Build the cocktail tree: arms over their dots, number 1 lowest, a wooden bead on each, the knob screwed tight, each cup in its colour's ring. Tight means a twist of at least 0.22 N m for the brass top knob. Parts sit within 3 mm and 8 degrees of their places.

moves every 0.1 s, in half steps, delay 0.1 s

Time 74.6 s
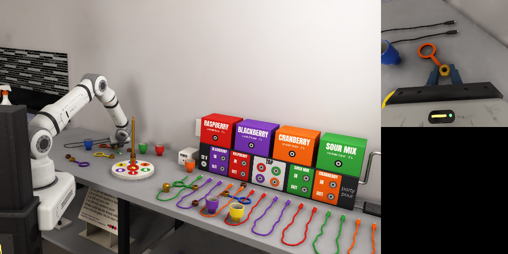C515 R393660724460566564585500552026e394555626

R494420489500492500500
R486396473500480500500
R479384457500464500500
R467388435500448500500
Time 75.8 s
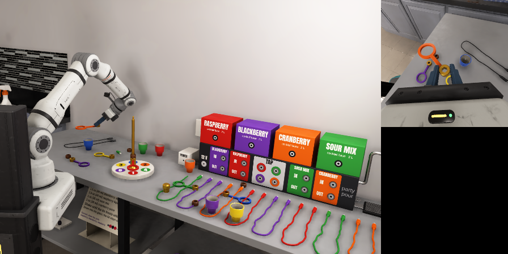C515 R376617685425566499498500600026e390531611

R470480407498424501500
R476480413498424501500
R483480419498426501500
R490478423498426501500
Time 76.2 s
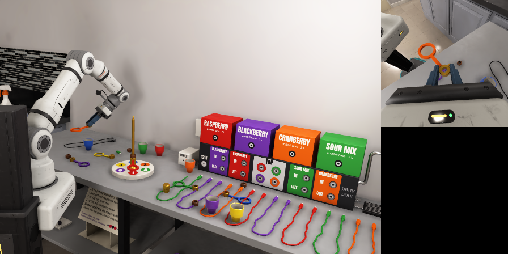C515 R371613667435566462449500586026e384529612

R499478429498426501500
R506476439501424502500
R511476445501424502500
R517474452498424501500
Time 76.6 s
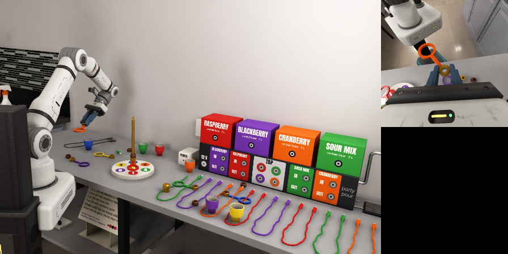C515 R371609654462566435414499550026e377526611

R524474460497426499500
R534474469500426500500
R541472477500426500500
R548470486500426500500
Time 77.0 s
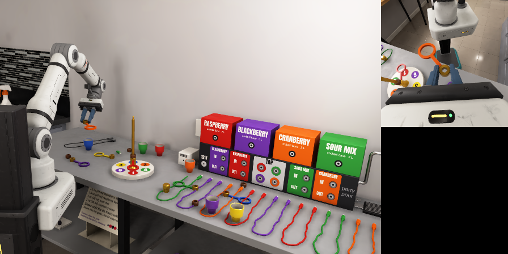C515 R377603646498566425400499502026e369522609

R551468495499426498500
R558468503500426500500
R565466511500426500500
R572466519500426500500
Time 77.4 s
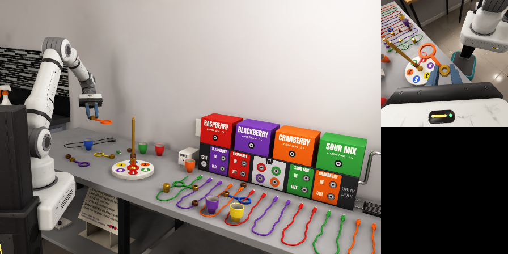C515 R387597645535566434412499452026e363517602

R577466526499426498500
R579466528499426498500
R581466525502428499500
R581468521502428499500
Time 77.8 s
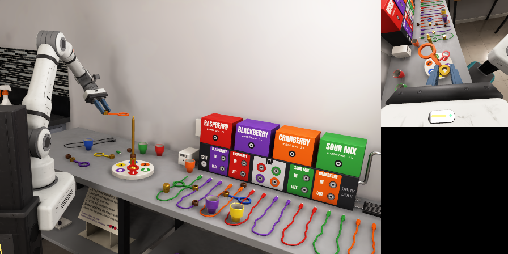C515 R403590651564565459447499415026e362510593

R580472517502428499500
R575478510500436500500
R568484502500446500500
R554492492500462500500
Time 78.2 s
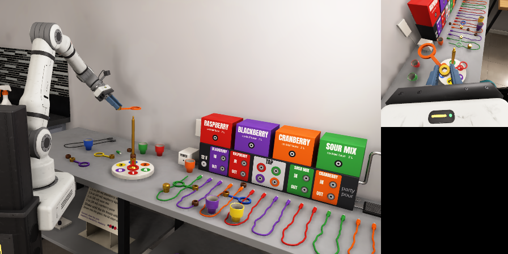C515 R418585654575566492490499400026e364503578

R538500487502476499500
R524504485502488499500
R517504488
R509502490
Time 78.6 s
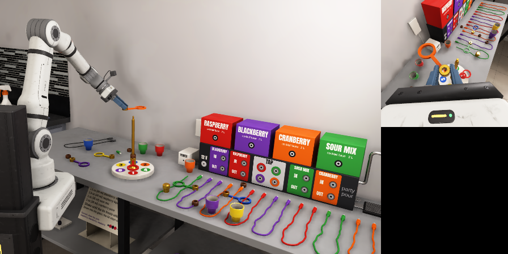C515 R426585651576565505507500400026e365500569

R504500494500500500500
R501500497
hold
hold
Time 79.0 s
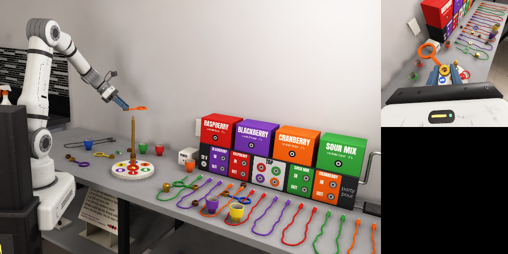C515 R427585650576565505507500400026e366500568

hold
R500500500
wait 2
R510500492
R521502482
R536504469501498502500
R544504462
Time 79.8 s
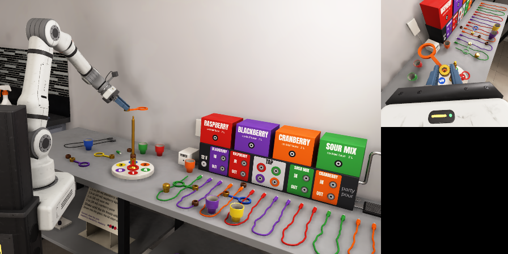C515 R429585649575565505507500400026e366500568

R539506465
R529508475
R515514488
R508518493
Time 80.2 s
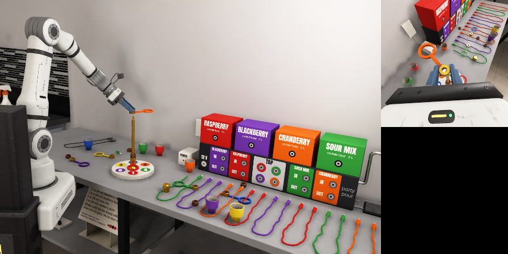C515 R436587642575566506508500400026e367499564

R501522497
R500524500
R498524501
R500524500
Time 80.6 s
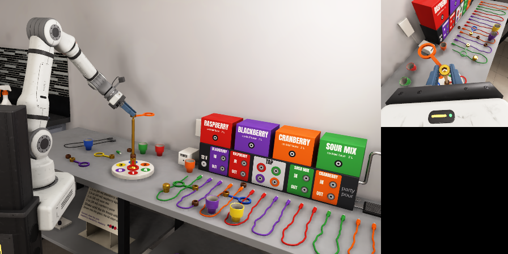C515 R437591641575566505507500400026e368499566

R500526500
R500534500
R500552500
R500576500
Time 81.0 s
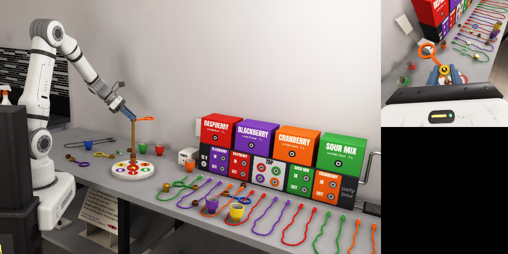C515 R437597642575566505507500400026e369500569

R500596500
R500608500
R500612500
R500608500
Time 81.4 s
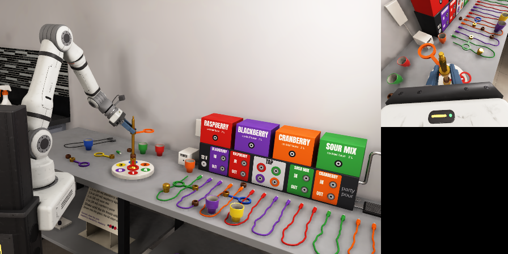C515 R437615642575566505507500400026e374505581

R500592500
R500570500
R500546500
R500530500
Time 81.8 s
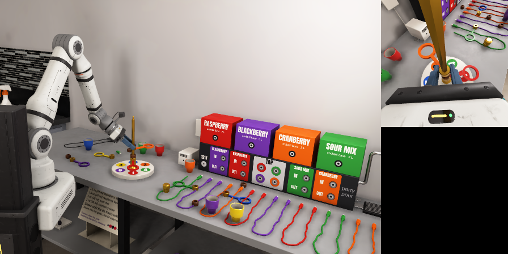C515 R437634642575566506508500400026e379514595

R500516500
R500508500
hold
R500502500
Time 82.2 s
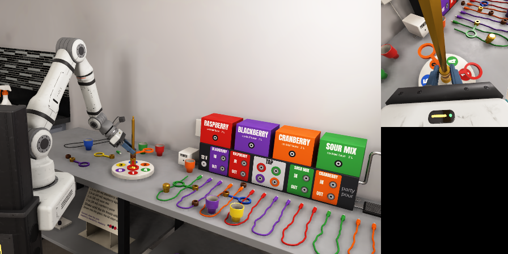C515 R437638642575566506508500400026e380516598

hold
hold
R500500500500500500514
hold
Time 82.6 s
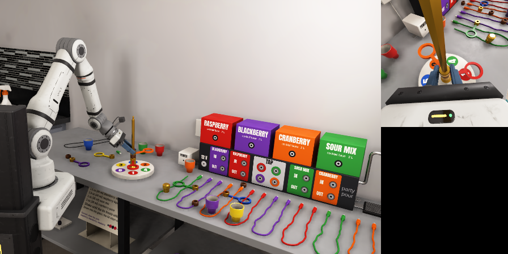C515 R437638642575566506508500400026e380516598

hold
hold
hold
hold
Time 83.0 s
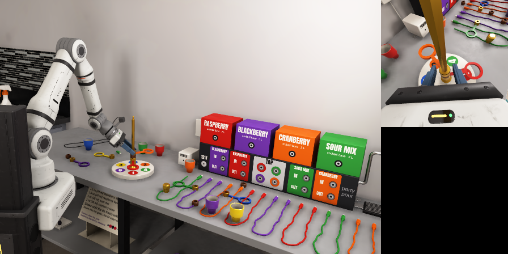C515 R437638642575566506508500400040e380516598

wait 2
R491492499
R482484498
R466472501
R459466510
R456472538
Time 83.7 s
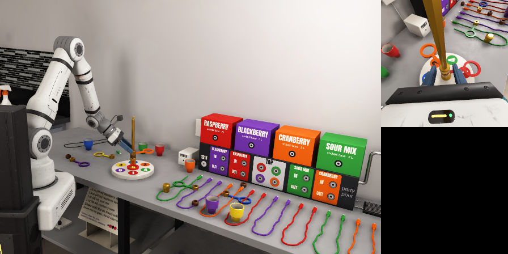C515 R434635642575566506508500400040e377514596

R461482571501498497510
R467498600501498496500
R474506619501498496500
R479516628
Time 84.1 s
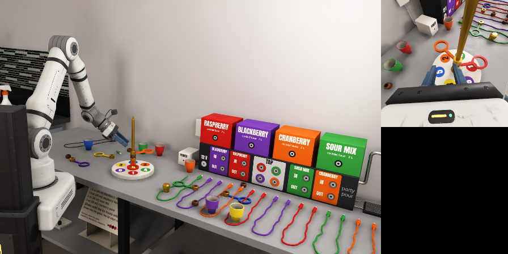C515 R426631654576565507508500400040e372515600

R482520631
R483528629
R485532628
R487538627
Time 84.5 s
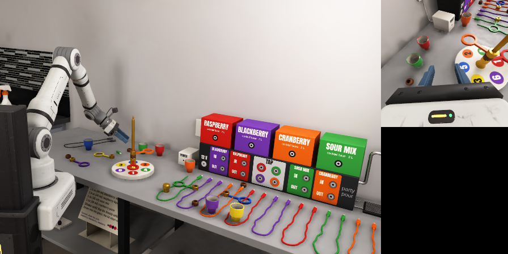C515 R421635680576564506508500400050e369528614

R490540624501498502500
R493542608501500504500
R497540588
R500534561501500502500
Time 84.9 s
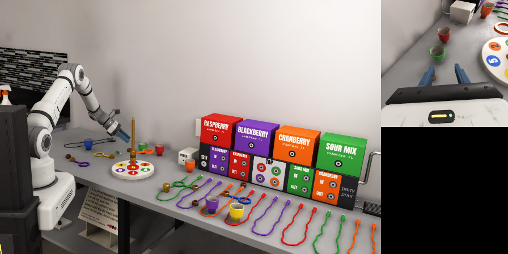C515 R419644704576565506508500400050e368546628

R501528540
R503520522
R504516511
R504508505
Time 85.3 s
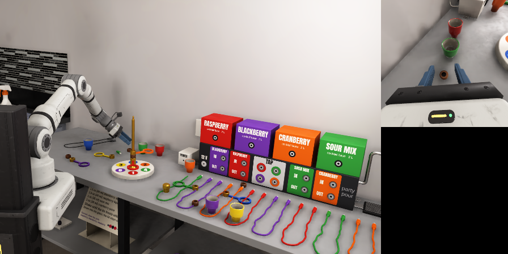C515 R419650713575566506508500400050e369558634

R503506501
hold
hold
hold
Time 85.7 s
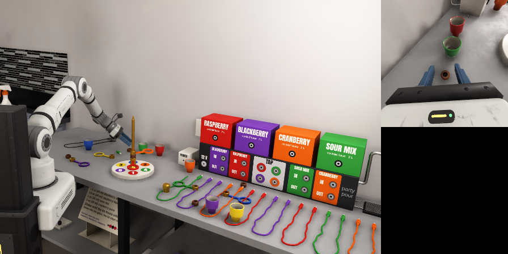C515 R419651714575566506508500400050e369559634

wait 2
R500510500
R498524501500500500490
R498536501
R498540501
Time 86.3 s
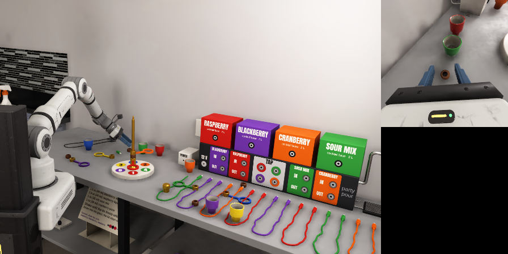C515 R419653714575566506508500400048e369560635

R499536498
R500526500
R500514500
R500508500
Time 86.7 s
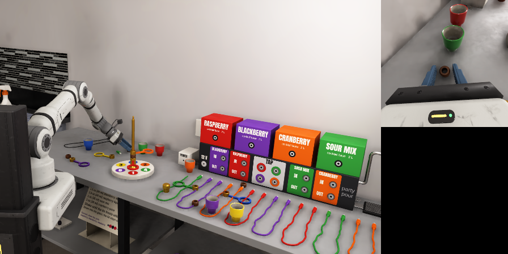C515 R419660714575566506508500400040e369565637

hold
hold
R500500500500500500460
hold
hold
